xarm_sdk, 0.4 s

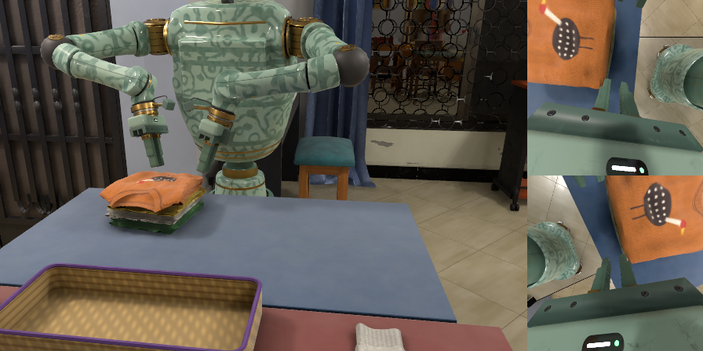R 432 -80 89, 23 29 -93, 97 -5 22, 17. L 431 52 86, 19 -29 -94, -98 4 -21, 17. Base. Camera 1444 499 437, -91 -26 -32, -27 96 0
right.set_servo_cartesian([431.8, -80.2, 88.6, 166.5, -16.9, 91.3])
right.set_gripper_position(134)
left.set_servo_cartesian([431.1, 52.4, 86.4, -167.2, -16.3, -95.8])
left.set_gripper_position(129)
base.move(0.0, 0.0, 0.0)

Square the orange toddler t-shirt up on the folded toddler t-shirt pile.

right.set_servo_cartesian([449.6, -93.1, 133.2, 172.5, -15.7, 90.8])
left.set_servo_cartesian([446.4, 64.5, 130.7, -173.3, -15.3, -92.1])
base.move(0.1, 0.1, 0.0)
